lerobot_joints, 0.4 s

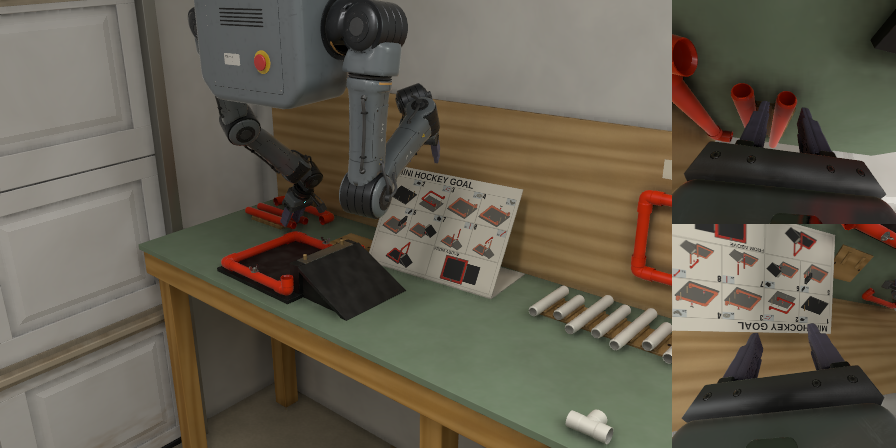R joints -9 -2 -10 127 -43 -83 30, 429 -86 357, 52 22 -83, -39 92 0, 64. L joints 20 21 -27 41 6 -60 101, 466 484 38, 3 52 -85, -100 5 0, 41. Torso joints 769. Base. Camera -1080 -1159 873, 69 64 -36, 67 -74 -4
{"right_j1.pos": -8.7, "right_j2.pos": -1.6, "right_j3.pos": -10.2, "right_j4.pos": 126.6, "right_j5.pos": -43.0, "right_j6.pos": -83.2, "right_j7.pos": 30.2, "right_grip.pos": 68, "left_j1.pos": 20.1, "left_j2.pos": 20.9, "left_j3.pos": -27.1, "left_j4.pos": 40.5, "left_j5.pos": 6.0, "left_j6.pos": -59.6, "left_j7.pos": 100.7, "left_grip.pos": 44, "t1.pos": 769.1, "forward.pos": 0.0, "left.pos": 0.0, "turn_left.pos": 0.0}

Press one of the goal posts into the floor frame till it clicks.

{"right_j1.pos": -8.7, "right_j2.pos": -1.7, "right_j3.pos": -10.2, "right_j4.pos": 126.6, "right_j5.pos": -43.0, "right_j6.pos": -83.2, "right_j7.pos": 30.1, "right_grip.pos": 68, "left_j1.pos": 25.0, "left_j2.pos": 18.4, "left_j3.pos": -28.0, "left_j4.pos": 28.2, "left_j5.pos": 5.5, "left_j6.pos": -52.4, "left_j7.pos": 100.8, "left_grip.pos": 44, "t1.pos": 769.2, "forward.pos": 0.0, "left.pos": 0.0, "turn_left.pos": 0.0}
